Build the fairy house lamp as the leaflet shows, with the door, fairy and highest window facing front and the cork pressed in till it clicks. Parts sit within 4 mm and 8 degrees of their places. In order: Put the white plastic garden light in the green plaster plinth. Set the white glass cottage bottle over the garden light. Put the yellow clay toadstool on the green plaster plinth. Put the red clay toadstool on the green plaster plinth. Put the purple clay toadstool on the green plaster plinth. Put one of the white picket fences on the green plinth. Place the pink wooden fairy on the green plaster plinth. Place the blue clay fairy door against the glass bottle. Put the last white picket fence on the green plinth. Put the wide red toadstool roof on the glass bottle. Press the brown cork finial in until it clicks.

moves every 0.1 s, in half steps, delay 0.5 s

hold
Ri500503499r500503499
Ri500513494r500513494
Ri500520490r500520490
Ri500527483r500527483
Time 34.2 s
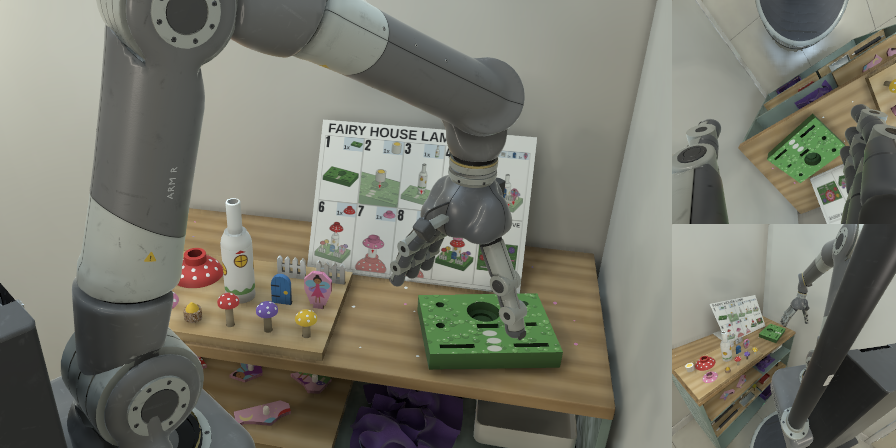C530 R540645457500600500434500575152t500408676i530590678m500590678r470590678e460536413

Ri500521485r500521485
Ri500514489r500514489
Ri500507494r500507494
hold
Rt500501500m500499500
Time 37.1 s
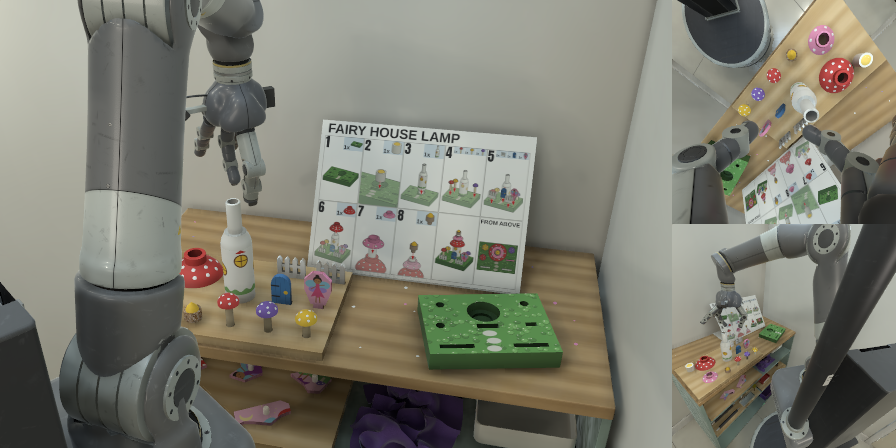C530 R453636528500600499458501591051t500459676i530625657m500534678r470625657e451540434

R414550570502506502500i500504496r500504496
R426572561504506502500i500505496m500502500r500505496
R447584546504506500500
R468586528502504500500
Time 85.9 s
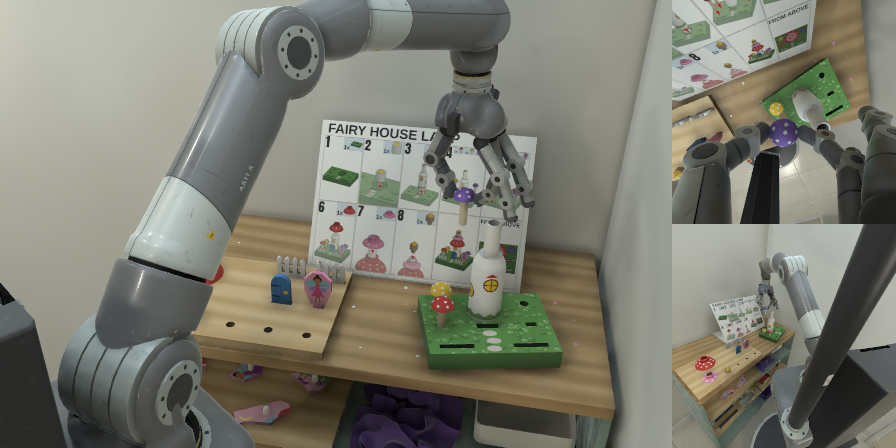C530 R559641525503600497581496441032t500471676i530597676m500526678r470595676e483567461

R526614492
R512608495
R504592498
R500564500
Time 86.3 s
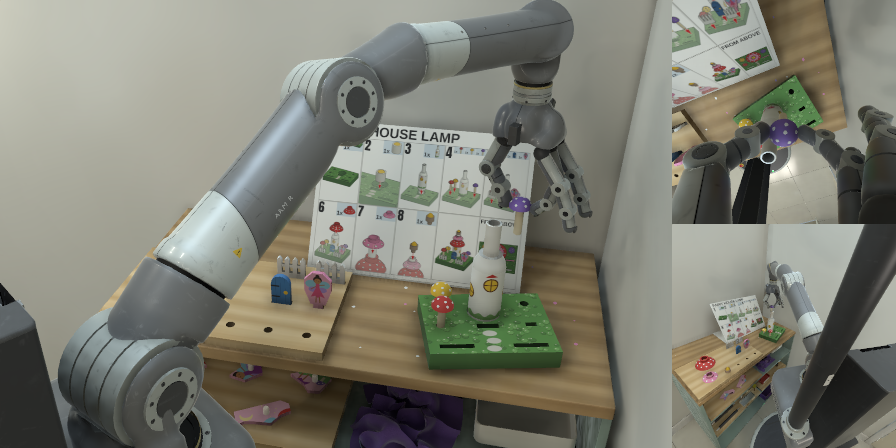C530 R578649521503600497581496441032t500471676i530597676m500526678r470595676e498581462

R498538500
R498516502
hold
R498500500
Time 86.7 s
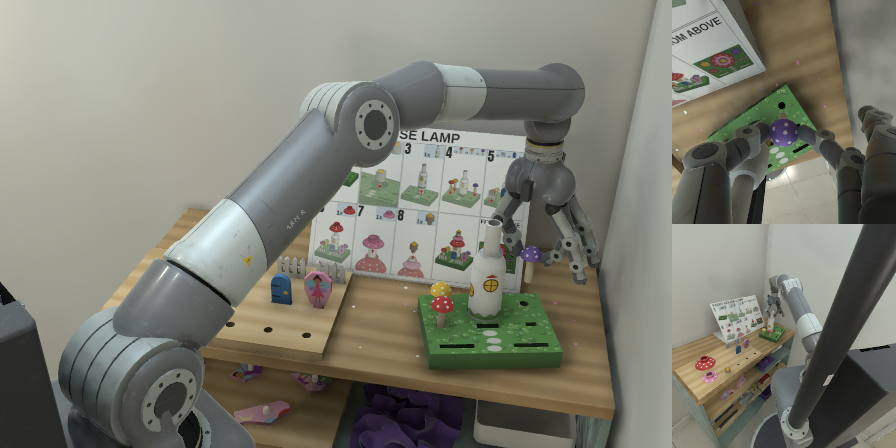C530 R582673519503600497581496441032t500471676i530597676m500526678r470595676e501587464

hold
hold
hold
R502504502500500502500
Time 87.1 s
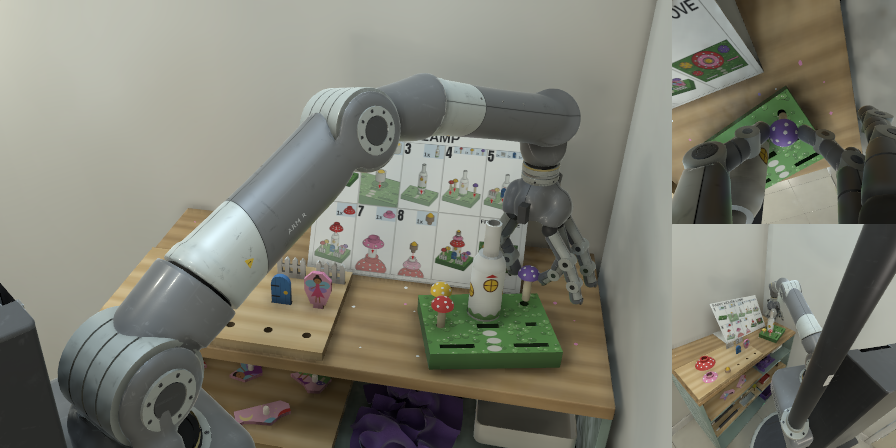C530 R582678520503600497580496441032t500471676i530597676m500526678r470594676e502589465

R502508502502500502500
R502512500502500502500
R500510498
R500510498
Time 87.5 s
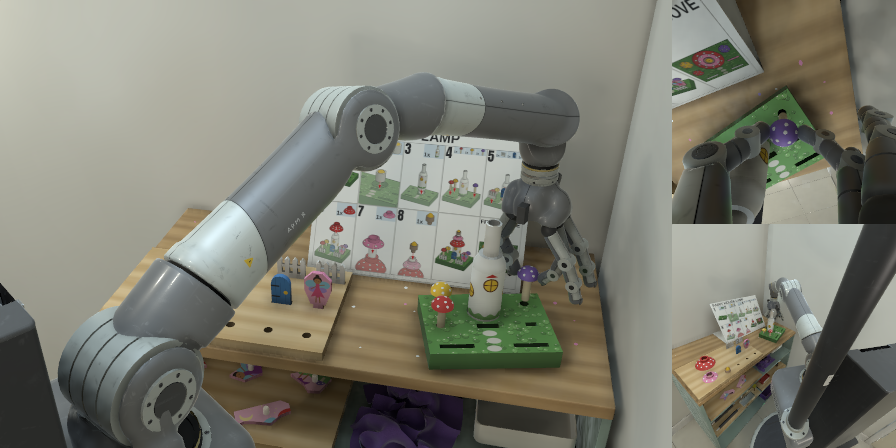C530 R582678519504600498580496441032t500471676i530597676m500526678r470594676e501588465

R500510500
R500510500
R500510500
R500510500
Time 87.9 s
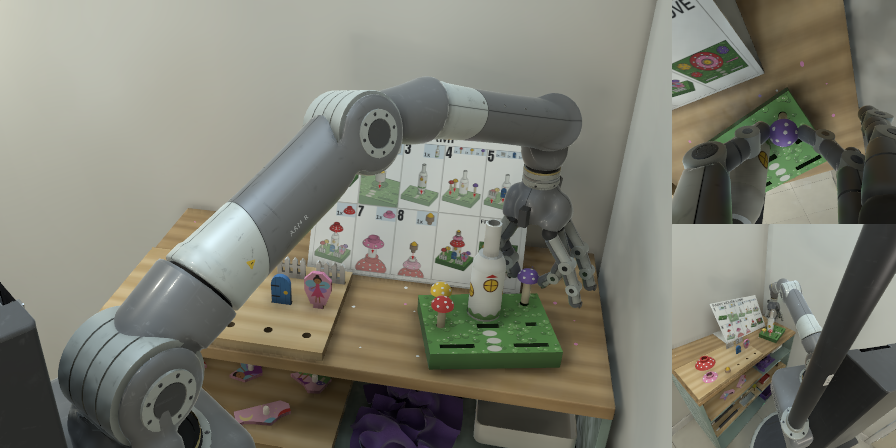C530 R582680520502600498581497441032t500471676i530597676m500526678r470594676e502590465

R500510500
R500510500
R500510500
hold
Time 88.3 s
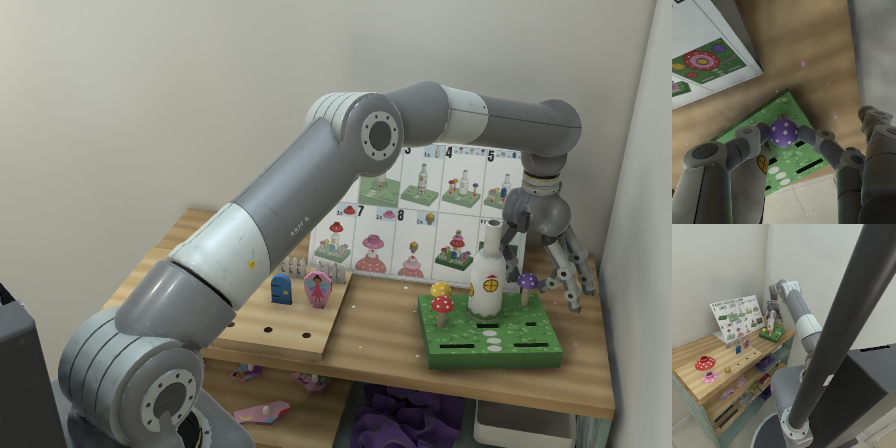C530 R582683520502600498580497441032t500471676i530597676m500526678r470594676e503590465

R500502498
R500500500
R500500500
hold
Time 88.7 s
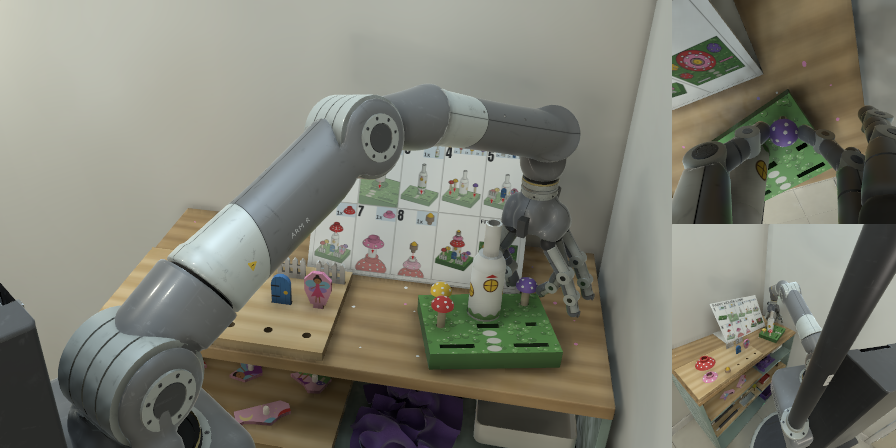C530 R582685520502600499580497441032t500471676i530597676m500526678r470594676e503591465

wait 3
Rt500506498m500491498
R500498498t500501500m500499500
Rt500498500m500501500
Rt500497500m500502500
Rt500496500m500503500
R500498500
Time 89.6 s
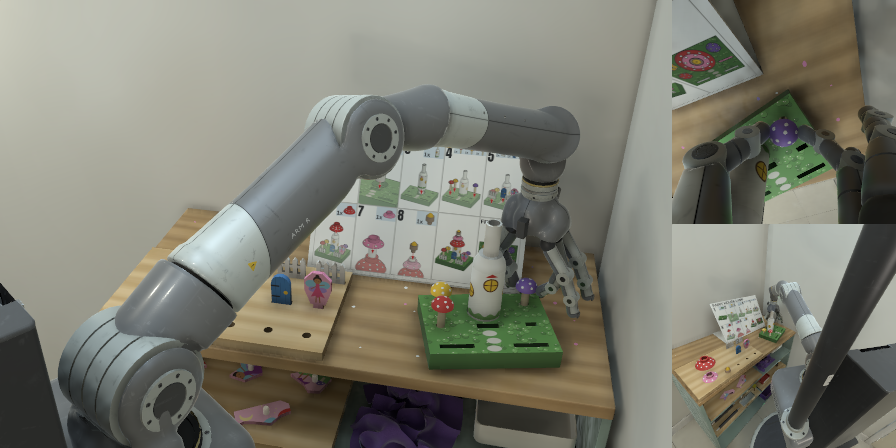C530 R582685520502600499580497441032t500471676i530597676m500526678r470594676e503591465

R500484500t500497500i500506497r500507497
R500468500i500516491m500502500r500517491
R500448500500504500500i500520487r500517490
R500430500500508500500i500517488r500516489
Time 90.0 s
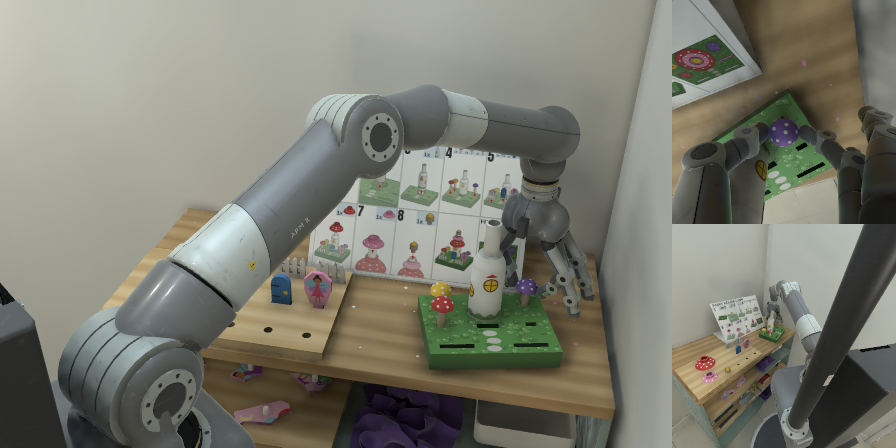C530 R582685520502600499580497441037t500469676i530597676m500529678r470594676e503591465

R496406502498514500500i500509492r500515489
R490384503498520500500i500509493
R472378508500524500500i500505496r500507494
R451388513498528500500i500505496
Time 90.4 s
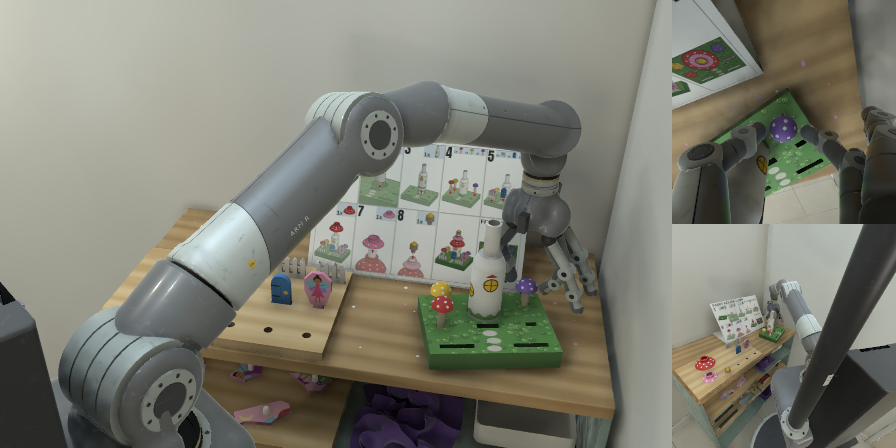C530 R582680519502600498580497440043t500465676i530609670m500532678r470606671e502588464

R425416521498530500500i500504496
R400448529498530500500
R384484532498530500500i500503497
R380514532498532500500i500505496
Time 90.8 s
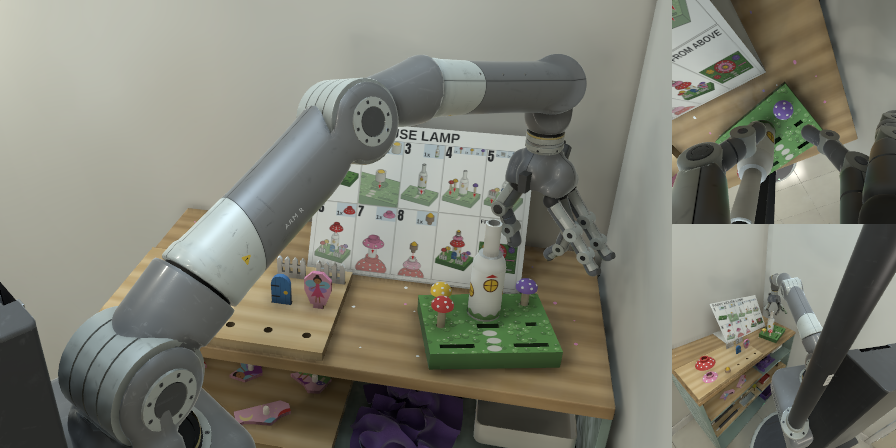C530 R581657520503600498572497431044t500465676i530619662m500532678r470622659e498582463

R380536532496532502500
R384546532496534502500i500503497
R384550532498534500500
R384548532498532500500
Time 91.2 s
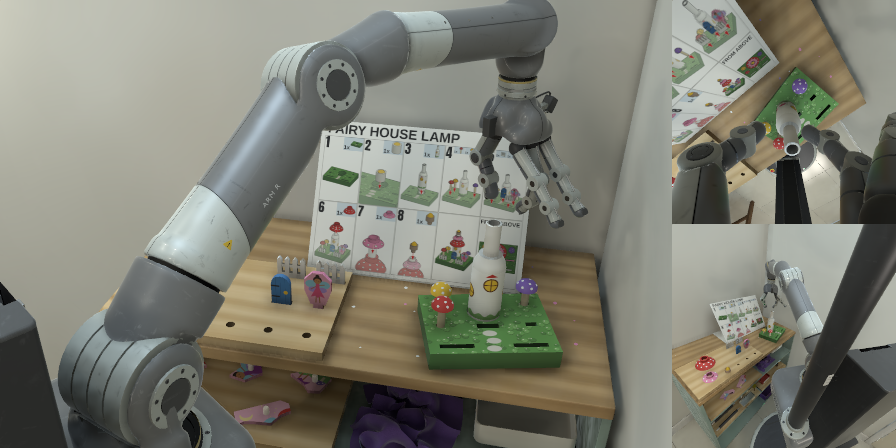C530 R563641525503600497554496416044t500465676i530621660m500532678r470624657e483569463

R384548530498532500500
R388548532498532500500
R388548532498530500500
R386550530498530500500
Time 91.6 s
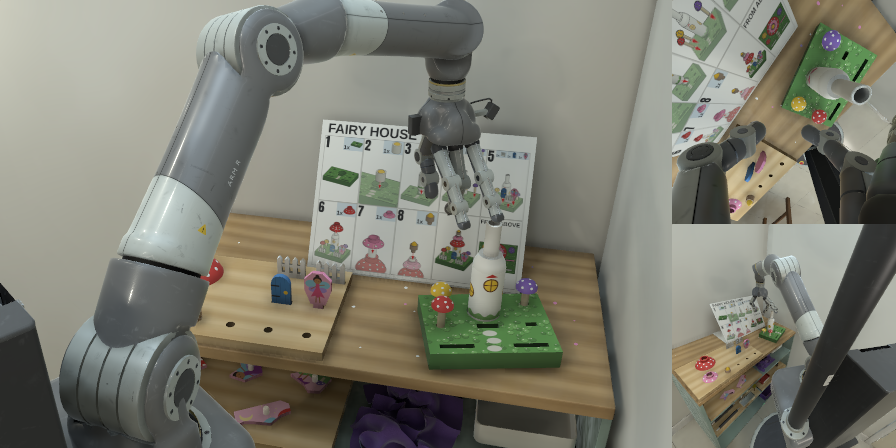C530 R536650532501600495530495405044t500465676i530625657m500532678r470624657e466563466

R386552530500528500500
R390554529500524500500
R404552527500520500500
R421548521500516502500
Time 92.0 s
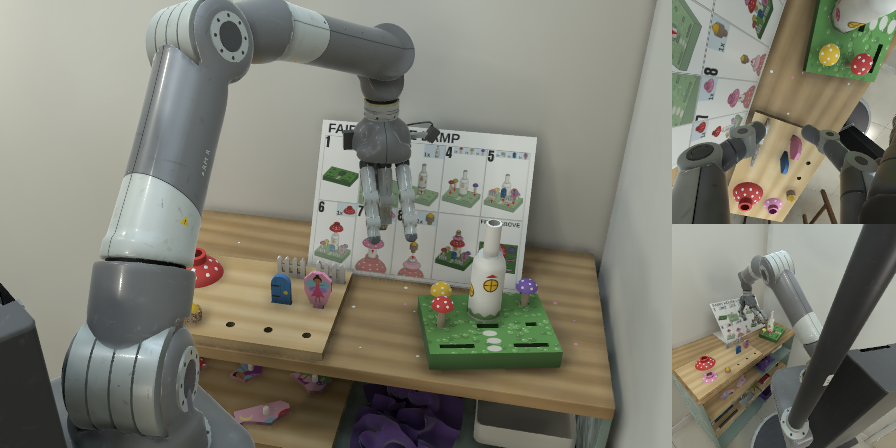C530 R511660539500600494505494400044t500465676i530625657m500532678r470624657e452563469

R449540513500510502500
R476528506500506500500
R490514501
R498502500
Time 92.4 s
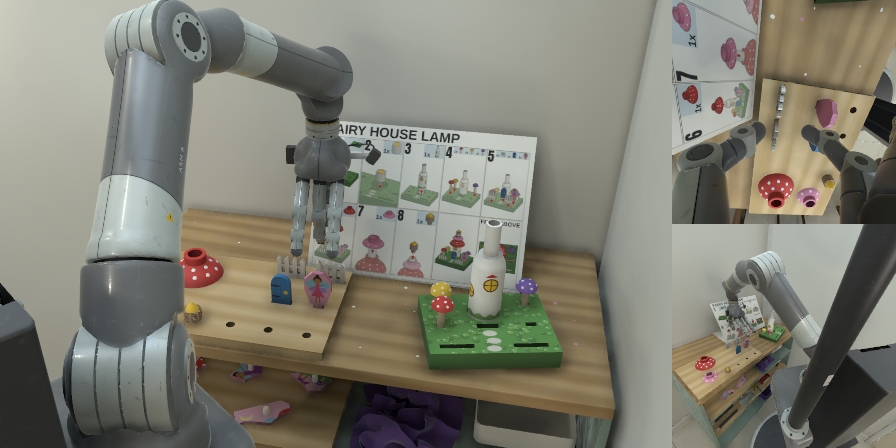C530 R486672546499600493485493401044t500465676i530625656m500532678r470624657e439566472

hold
hold
R502502500t500505500m500495500
R502506500t500512500m500488500
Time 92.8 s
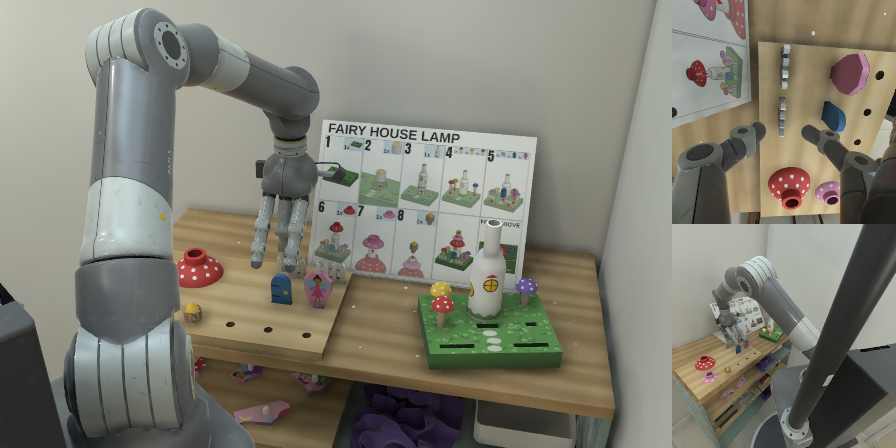C530 R476680549499600493477492403044t500465676i530625657m500532678r470624657e436569475

R502510500t500512500m500488500
R500512500t500503499i500499501m500496499
R500516498t500507498i500495504m500491497r500497503
R500516498t500502499i500500501m500498499r500501500
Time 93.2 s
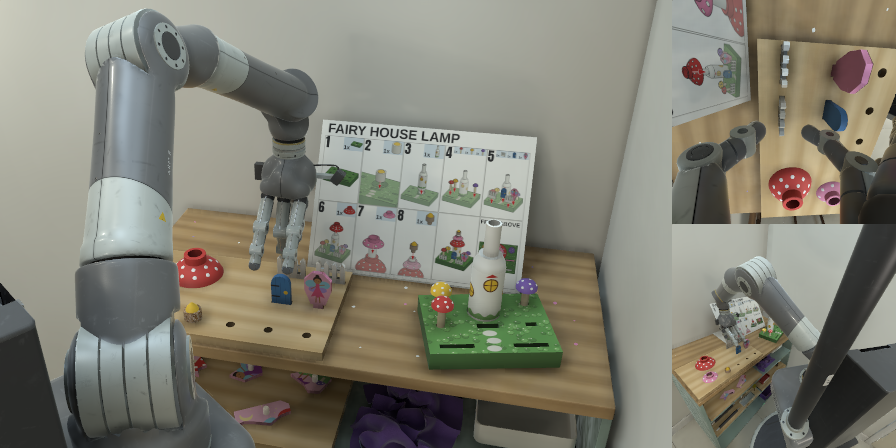C530 R476681549499600493477493403042t500466676i530625656m500532678r470624657e436569475

R500516500t500506499i500498502m500492498r500498502
R500516500t500508498i500494505m500489497r500493506
R500514500t500510497m500486495
R500512500t500499501i500503497m500503502r500503498
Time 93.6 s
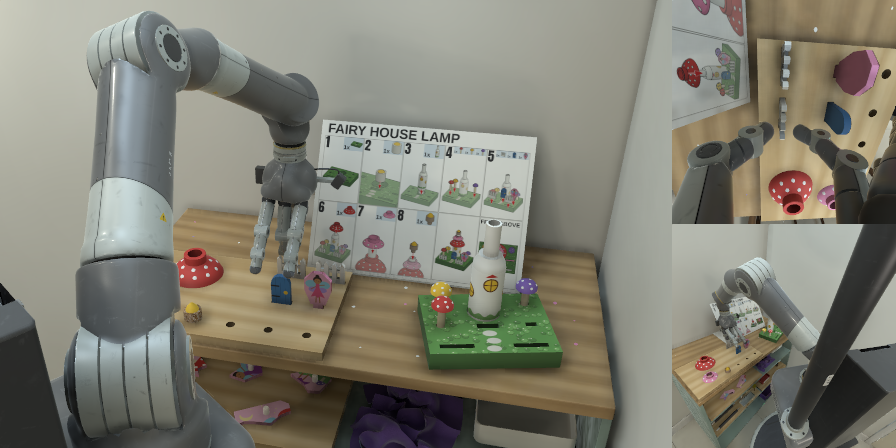C530 R476683549499600493478493403022t500475675i530624658m500521677r470624657e436570476

R500510498m500510504
R500508498t500494503m500513505
R500504500i500503498m500506502
hold
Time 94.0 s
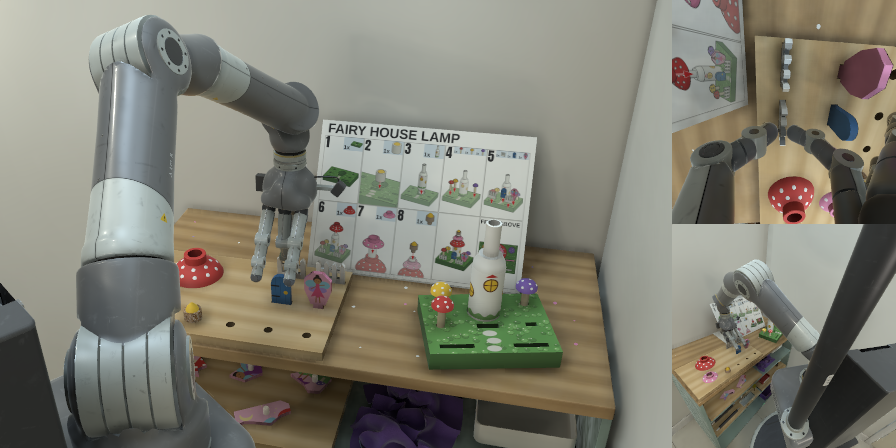C530 R476687549499600493478493403002t500483673i530618662m500509674r470619662e436571477

Rr500501499
hold
Rt500505500m500495500
Rt500506500
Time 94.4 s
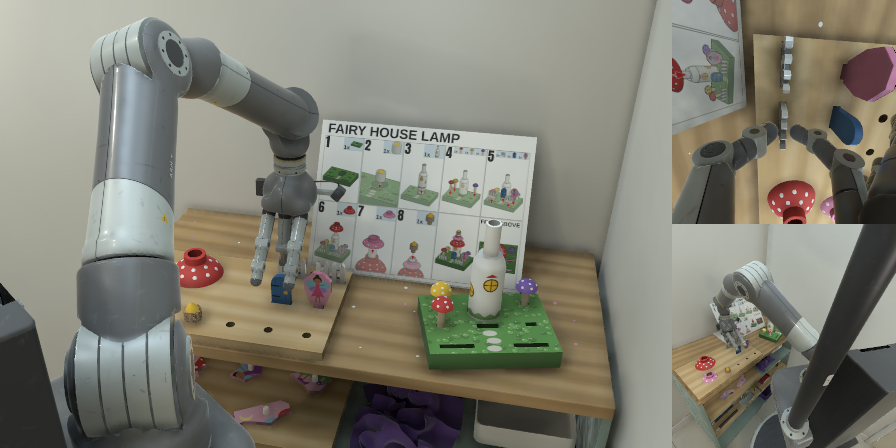C530 R476689549499600493478493403016t500479676i530625657m500519678r470624658e436572477

R502502500m500494500
Rt500506500m500494500
Rt500506500m500494500
Rt500501499m500498499
R500498500t500505497i500498501m500490495r500497502
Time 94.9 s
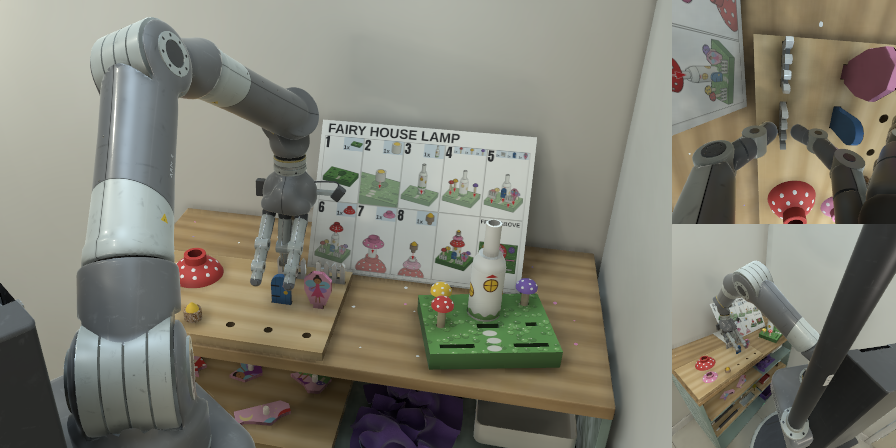C530 R476689549499600493478493403011t500482676i530625657m500516678r470625657e436572477

R500486500t500510495i500494505m500482491r500493506
R500470498t500514493i500493506m500478489r500493506
R502452496500498500500i500492506m500479490r500492506
R506436494i500492506r500492506
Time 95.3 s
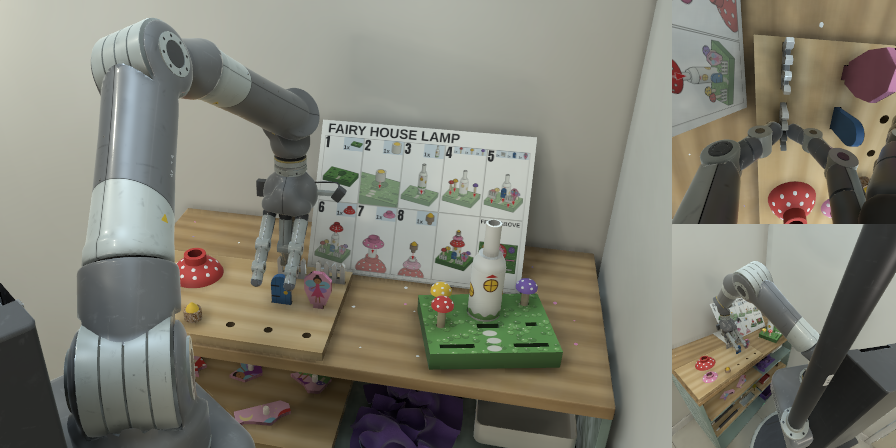C530 R476689549499600493478493403004t500486677i530625657m500513679r470625657e436572477

R523418480500498500500i500492506r500492506
R541410461500496500500t500513495i500492505r500492505
R564426440498494502500i500492505r500492505
R577452427498494502500i500492505r500492505
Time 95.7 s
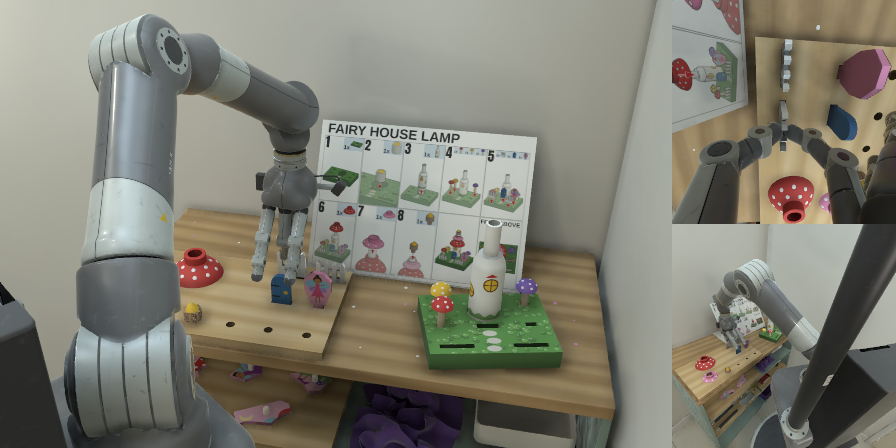C530 R476683548499600493478493403001t500487675i530618663m500511678r470617663e436569475

R585478420498494500500i500492505r500492505
R589494416498494500500i500492504r500493504
R590506414498494500500
R589514416498494500500
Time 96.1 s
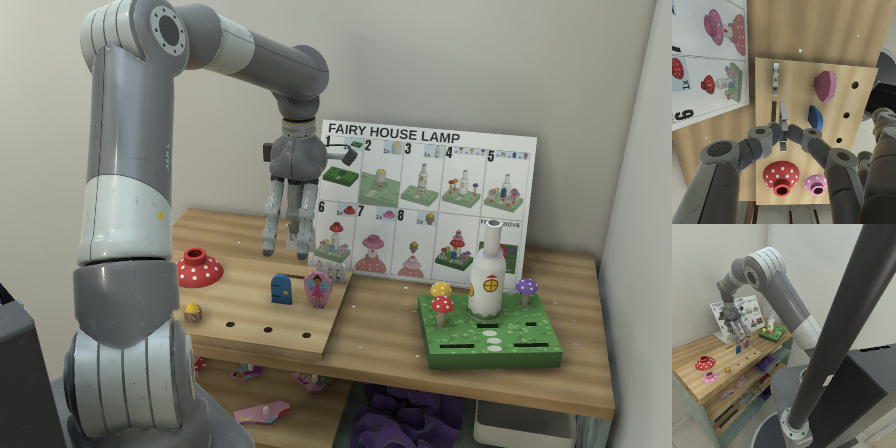C530 R485665540499600493481493402001t500487675i530607670m500511678r470607670e439559466

R587516416500494500500i500497501r500498500
R589516418500494498500
R591516418500494498500r500498501
R593518422500492500500
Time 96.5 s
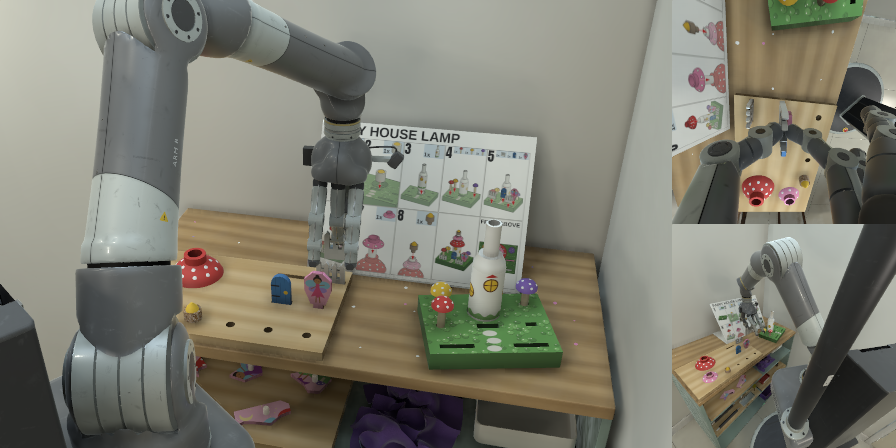C530 R505663522499600493486493401001t500487675i530598675m500511678r470599675e447553458

R597518427498492500500
R600518433498494498500
R607518447500494498500
R612516460500494500500
